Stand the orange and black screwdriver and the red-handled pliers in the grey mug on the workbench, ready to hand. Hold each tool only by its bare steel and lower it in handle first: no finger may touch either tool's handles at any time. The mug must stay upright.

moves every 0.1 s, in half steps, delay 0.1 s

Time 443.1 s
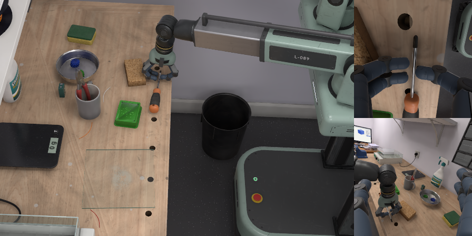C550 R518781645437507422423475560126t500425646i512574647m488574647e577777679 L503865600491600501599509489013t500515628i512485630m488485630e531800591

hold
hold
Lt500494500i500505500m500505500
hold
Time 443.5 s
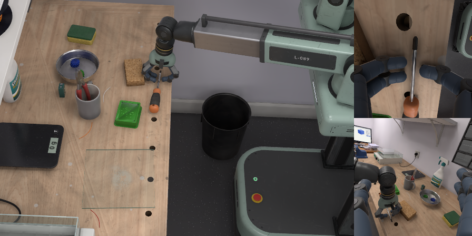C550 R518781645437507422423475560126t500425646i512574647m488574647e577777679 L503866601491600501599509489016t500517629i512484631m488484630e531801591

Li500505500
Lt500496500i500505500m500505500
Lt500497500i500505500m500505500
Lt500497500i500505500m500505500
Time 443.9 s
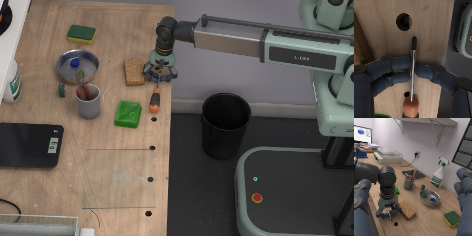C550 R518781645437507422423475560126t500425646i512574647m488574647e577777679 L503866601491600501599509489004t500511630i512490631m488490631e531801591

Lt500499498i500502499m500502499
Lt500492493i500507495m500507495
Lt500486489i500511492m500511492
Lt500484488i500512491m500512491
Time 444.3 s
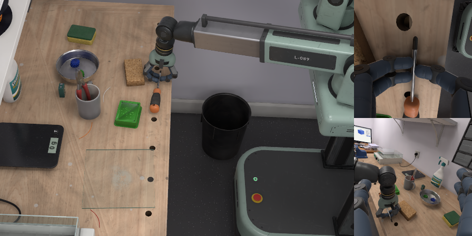C550 R518781645437507422423475560126t500425646i512574647m488574647e577777679 L503866601491600501599509489001t500510628i512492630m488492630e531801591

Lt500485490i500513493m500513493
hold
Lm500512494
Li500513492
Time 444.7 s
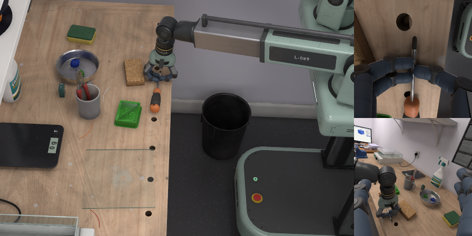C550 R518781645437507422423475560126t500425646i512574647m488574647e577777679 L503866601491600501599509489000t500509628i512493630m488493629e531801591

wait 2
L498486499506496502500
L492468498511494504500
L482438497518490508500
L472412495526486510500
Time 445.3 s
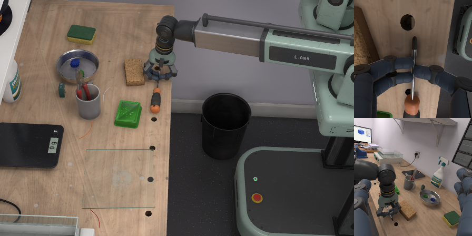C550 R518781645437507422423475560126t500425646i512574647m488574647e577777679 L502863601490599504599511492000t500509628i512493630m488493630e531799590

L463392492533482515500
L455384490537480516500
L448384486536480518500
L443386482536480518500
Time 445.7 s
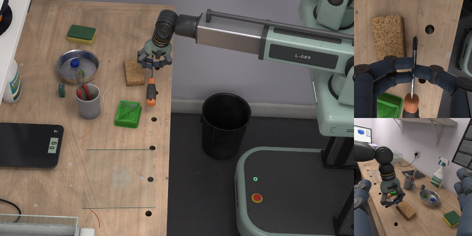C550 R518781645437507422423475560126t500425646i512574647m488574647e577777679 L495845600480596522598519505000t500509628i512493630m488493630e531787581

L438392478537480516500
L435396473539480516500
L432402470539480516500
L432408468538480518500
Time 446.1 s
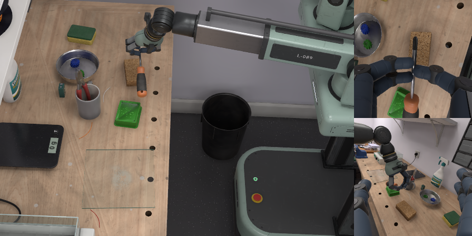C550 R518781645437507422423475560126t500425646i512574647m488574647e577777679 L484826597468586539594525522000t500509628i512493630m488493630e529775570

L432414464538480518500
L433420460536478518500
L433426458536478518500
L434432456539478516500
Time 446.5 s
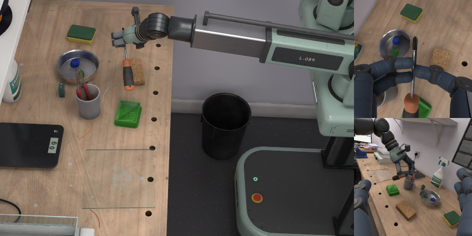C550 R518781645437507422423475560126t500425646i512574647m488574647e577777679 L472812591454572552588528539000t500509628i512493630m488493630e525770559

L437440453538480518500
L440448450538480518500
L445456449536480518500
L449462450537480516500m500512492
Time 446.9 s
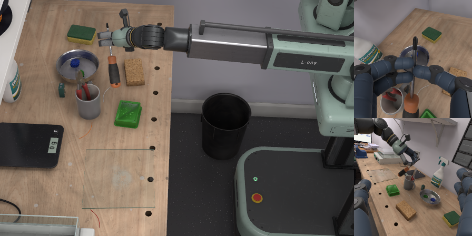C550 R518781645437507422423475559126t500425646i512574647m488574647e577777679 L461801583441554560579526555000t500509628i512493630m488493630e522770548

L451470449539478516500
L455478448538478518500
L462484448538478518500
L468490448536480518500
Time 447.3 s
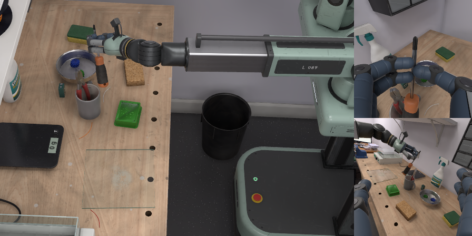C550 R518781645437507422423475559126t500425646i512574647m488574647e577777679 L452796575429533562569519570000t500509628i512493630m488493630e520775540

L474498450539480516500
L480504452537480516500
L486510458535480515500
L490512463531482514500
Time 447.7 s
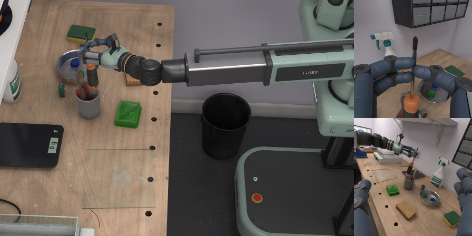C550 R518781645437507422423475559126t500425646i512574647m488574647e577777679 L447795565419510557558507581000t500509628i512493630m488493630e521787533

L496512474524486512500
L500508481515490507500
L501504490
L501500496504498501500
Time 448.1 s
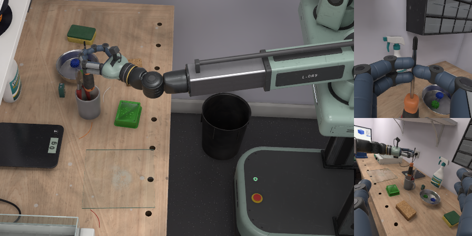C550 R518781645437507422423475559126t500425646i512574647m488574647e577777679 L446797562415500552552500585000t500509628i512493630m488493630e523794533

hold
L500498500
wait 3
L502506501
L503518499
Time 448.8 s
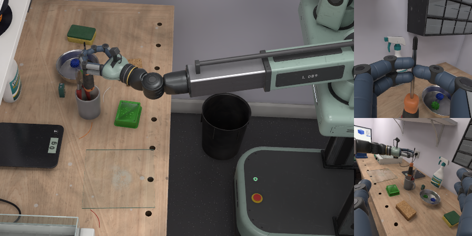C550 R518781645437507422423475560126t500425646i512574647m488574647e577777679 L446797561414499552552500586000t500509628i512493630m488493630e523794533

L501538498
L501556498
L501570498
L500574500
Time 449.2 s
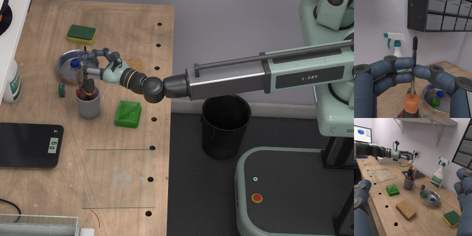C550 R518781645437507422423475560126t500425646i512574647m488574647e577777679 L446803561414499552552499586000t500509628i512493630m488493630e523799532

L500576500
L500574500
L500566500
L500554500t500486491m500513491
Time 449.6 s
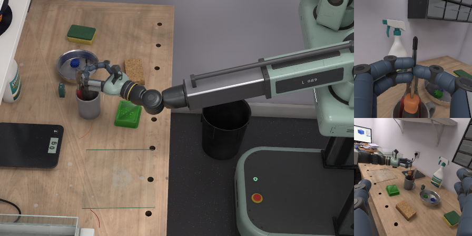C550 R518781645437507422423475560126t500425646i512574647m488574647e577777679 L446818561414499552552500586000t500509628i512493630m488493630e522813532

L502538501498500499500
L502524501
L502512501
hold
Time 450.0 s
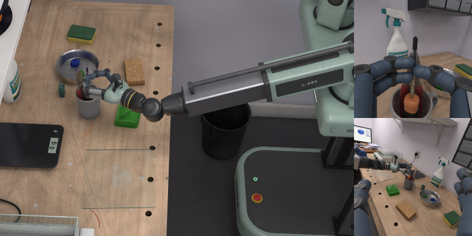C550 R518781645437507422423475559126t500425646i512574647m488574647e577777679 L446824561414500552552500586000t500509629i512493630m488493630e522817532

L500500500
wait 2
Lt500493496i500507496m500507496
Lt500501500i500501500m500501500
Lt500502500i500498500m500498500
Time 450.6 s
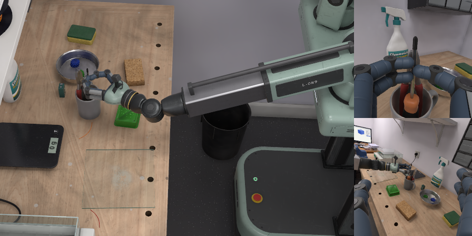C550 R518781645437507422423475560126t500425646i512574647m488574647e577777679 L446825561414500552552500586000t500509629i512493630m488493630e522817532

Lt500504500i500496500m500496500
Lt500509500i500490500m500490500
Lt500507500
hold
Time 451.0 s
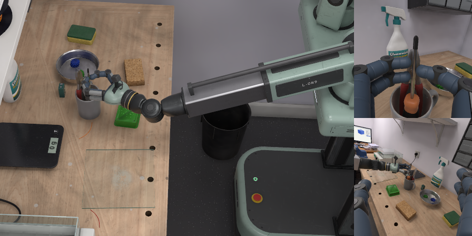C550 R518781645437507422423475560126t500425646i512574647m488574647e577777679 L446825561414500552552500586010t500515629i512488630m488488630e522818532

hold
L500498500
hold
L505498497t500502500i500498500m500498500
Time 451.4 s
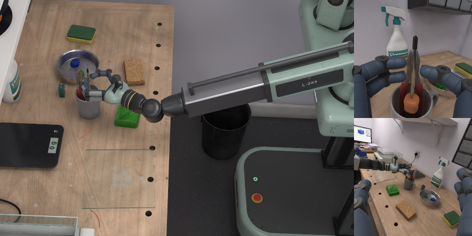C550 R518781645437507422423475560126t500425646i512574647m488574647e577777679 L446825561414500552552500586018t500518629i512483630m488483630e522817532

L514496490499500497500
L527490479493500489500
L540482466486500479500t500501501
L550472455480500469500
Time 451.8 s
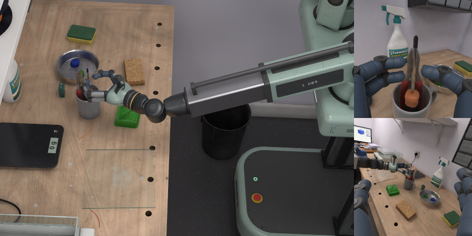C550 R518781645437507422423475559126t500425646i512574647m488574647e577777679 L449824559415504552552500585021t500520629i512482630m488482630e524816531

L551462443478500464500
L551454432477500459500
L545444424475500459500
L539440422477500461500
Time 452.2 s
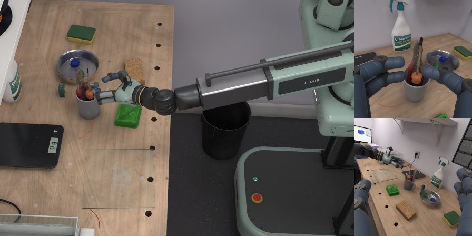C550 R518781645437507422423475559126t500425646i512574647m488574647e577777679 L458818550418528550552500585022t500520630i512481630m488481630e531800525

L533438422478500464500
L525448432482498469500
L517458451486498477500
L510474469
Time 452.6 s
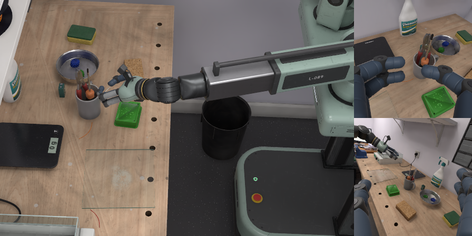C550 R518781645437507422423475559126t500425646i512574647m488574647e577778679 L463809537426550545552500585022t500520630i512481630m488481630e533780517

L505486485495500494500
hold
hold
hold
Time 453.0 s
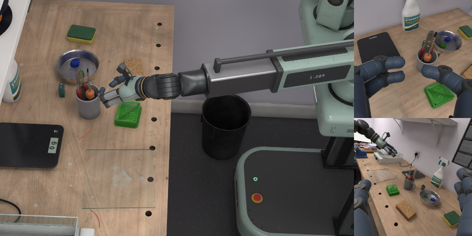C550 R518781645437507422423475559126t500425646i512574647m488574647e577777679 L464807534428554543552500586022t500520630i512481630m488481630e532775514

hold
hold
L499498502
L499498504
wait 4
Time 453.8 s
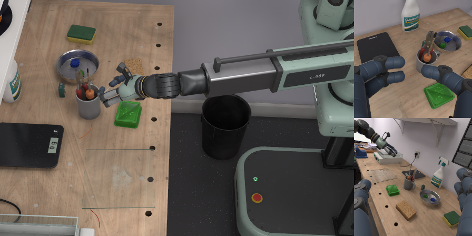C550 R518781645437507422423475560126t500425646i512574647m488574647e577777679 L464807535428554543552500586022t500520630i512481630m488481630e532775515

L500500500
hold
hold
L500498500
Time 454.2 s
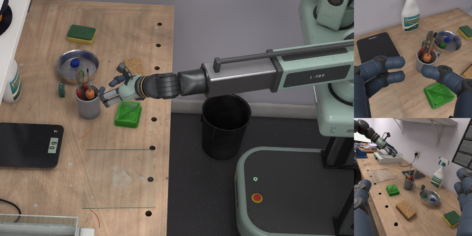C550 R518781645437507422423475560126t500425646i512574647m488574647e577777679 L464807535428554543552500586022t500520630i512481630m488481630e532775515

hold
hold
hold
hold
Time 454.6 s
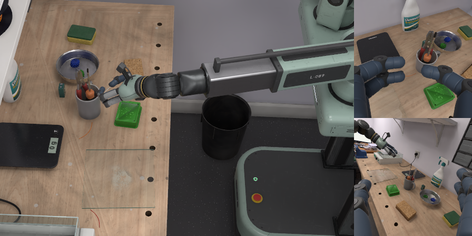C550 R518781645437507422423475559126t500425646i512574647m488574647e577777679 L464807535428554543552500586022t500520630i512481630m488481630e532775515

done
